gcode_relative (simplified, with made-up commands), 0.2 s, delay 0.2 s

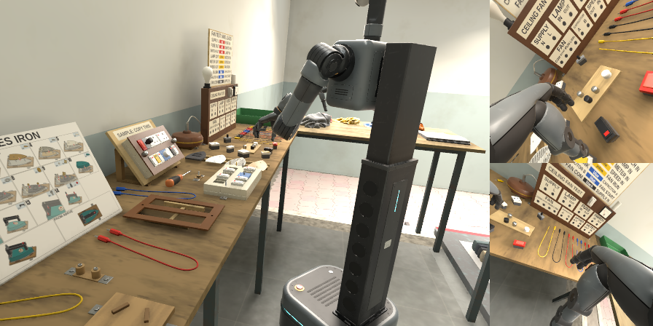R 540 -303 231, -2 0 -100, 94 34 -2, 96, tips 17 -13 122, 29 106 123, 6 107 125, -18 107 121. L 535 77 98, -6 18 -98, -89 -45 -3, 74, tips 17 -1 124, 28 -91 125, 6 -91 125, -13 -40 66. Base. Camera -713 1158 463, 76 -58 -30, -60 -80 6

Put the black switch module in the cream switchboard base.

T2 G91 G1 X-0.9 Y-3.8 Z-6.6 A-1.3 B-0.1 C0.8 S71.1
T2 M100 (thumb) 0.0 6.0 -1.0
T2 M100 (index) -0.1 -4.5 -0.8
T2 M100 (middle) 0.0 -2.7 0.0
T2 M100 (ring) 0.0 0.0 3.0
